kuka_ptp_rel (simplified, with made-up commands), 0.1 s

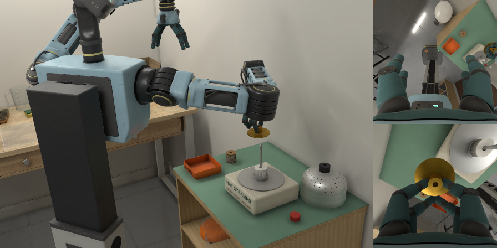R joints 39 78 -40 108 -99 92 31, 427 -399 209, 2 0 -100, -99 10 -2, 19, tips 19 -17 130, 19 19 131, -19 6 126, -19 -6 126. L joints 137 -9 -120 49 -33 98 -41, 473 -46 495, 0 0 -100, 0 -100 0, 112, tips 19 66 131, 19 -66 131, -19 -66 131, -19 66 131. Torso joints 827. Base. Camera -893 -774 813, 82 41 -39, 42 -91 -6

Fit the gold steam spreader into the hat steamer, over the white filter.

R: PTP_REL {A1 -0.44, A2 7.56, A3 -1.12, A4 3.44, A5 4.65, A6 -3.99, A7 -1.44}
R: GRIP(4.2)
